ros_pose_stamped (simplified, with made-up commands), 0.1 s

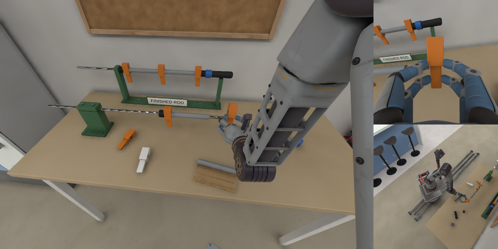R 767 301 145, 84 46 -28, 44 -89 -13, 24, tips 18 -20 145, 18 20 146, -18 17 144, -18 -16 144. Base. Head 30 44. Camera 292 230 561, 63 35 -69, 49 -87 0
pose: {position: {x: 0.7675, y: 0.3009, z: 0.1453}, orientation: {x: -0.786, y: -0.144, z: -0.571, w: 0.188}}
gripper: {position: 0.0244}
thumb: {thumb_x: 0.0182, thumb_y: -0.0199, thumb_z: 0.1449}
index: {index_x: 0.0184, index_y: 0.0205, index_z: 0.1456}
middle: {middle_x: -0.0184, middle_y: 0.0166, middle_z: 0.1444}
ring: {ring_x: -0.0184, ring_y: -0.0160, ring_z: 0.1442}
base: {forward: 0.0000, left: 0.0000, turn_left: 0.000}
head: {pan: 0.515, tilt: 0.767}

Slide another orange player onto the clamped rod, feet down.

pose: {position: {x: 0.7819, y: 0.2860, z: 0.1174}, orientation: {x: -0.759, y: -0.145, z: -0.618, w: 0.141}}
gripper: {position: 0.0094}
thumb: {thumb_x: 0.0179, thumb_y: 0.0187, thumb_z: 0.1194}
index: {index_x: 0.0184, index_y: -0.0321, index_z: 0.1043}
middle: {middle_x: -0.0184, middle_y: -0.0315, middle_z: 0.1077}
ring: {ring_x: -0.0184, ring_y: 0.0310, ring_z: 0.1091}
base: {forward: 0.0000, left: -0.0001, turn_left: 0.000}
